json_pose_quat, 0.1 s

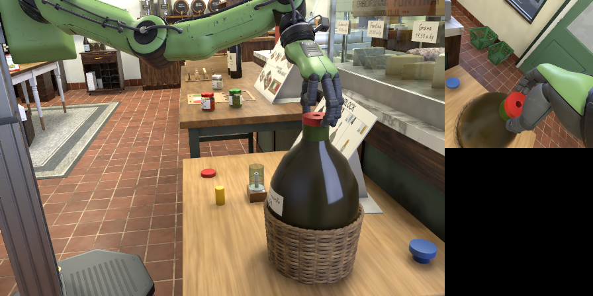R 460 -712 325, 0 2 -100, -19 -98 -1, 61, tips 15 8 124, 23 84 125, 6 85 125, -10 40 62. Base. Camera -8 -1211 510, 43 83 -35, 88 -48 -5
{"arm": {"position": [0.460, -0.712, 0.325], "rotation": [0.007, -0.995, 0.097, 0.003], "gripper": 0.061, "thumb": [0.015, 0.008, 0.124], "index": [0.023, 0.084, 0.125], "middle": [0.006, 0.085, 0.125], "ring": [-0.010, 0.040, 0.062]}, "base": [0.000, 0.000, 0.000]}

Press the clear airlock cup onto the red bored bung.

{"arm": {"position": [0.458, -0.712, 0.325], "gripper": 0.058, "thumb": [0.015, 0.010, 0.124], "index": [0.024, 0.083, 0.125], "middle": [0.007, 0.083, 0.125], "ring": [-0.010, 0.040, 0.066]}}
